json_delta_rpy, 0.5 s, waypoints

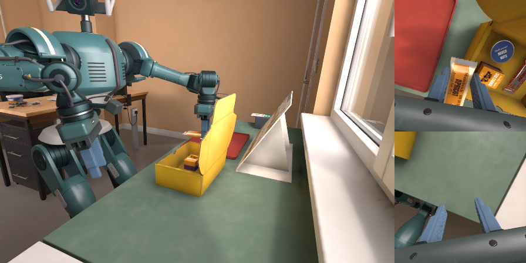R 370 -306 139, 17 14 -98, 59 -81 -2, 48. L 466 129 113, 0 0 -100, 17 -98 0, 35. Base. Camera 765 -640 380, -38 87 -30, 91 41 3

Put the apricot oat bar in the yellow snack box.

{"right": {"position": {"x": -0.2, "y": -0.1, "z": -0.2}, "rotation": {"roll": 0.1, "pitch": 0.0, "yaw": 0.0}}, "left": {"position": {"x": 50.8, "y": -175.3, "z": -2.4}, "rotation": {"roll": -0.1, "pitch": -0.3, "yaw": -10.6}, "grip": 0.25}, "base": {"forward": 0.0, "left": -0.1, "turn_left": 0.0}}
